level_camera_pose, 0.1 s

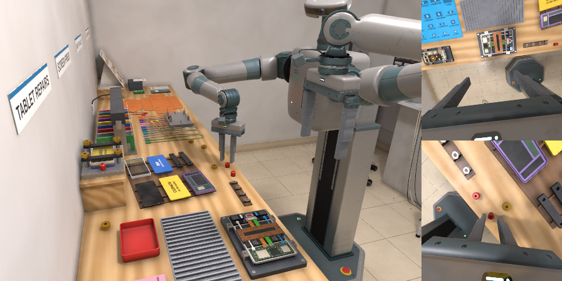R 72 571 1169, 0 100 0, -88 0 47, 34. L 270 291 691, 0 100 0, -29 0 96, 128. Base. Camera 1361, 0 39 92, 100 -1 0
R518643542500600500412500547034 L568573423500600500471500596128 B500500500

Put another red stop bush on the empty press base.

R518647542500600500412500547034
